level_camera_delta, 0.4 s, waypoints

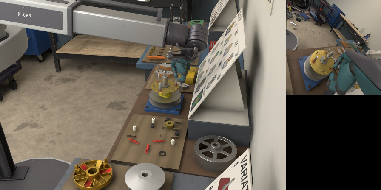R 115 536 1038, 1 100 0, -29 0 96, 4, tips 18 31 104, 18 65 105, 7 34 81, -9 30 75, -18 30 66. Base. Camera 660, -2 50 87, 100 4 0

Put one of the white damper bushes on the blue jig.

R459539425499465500500t500500500i500500500m499502505r500501502l500501503 B500500500
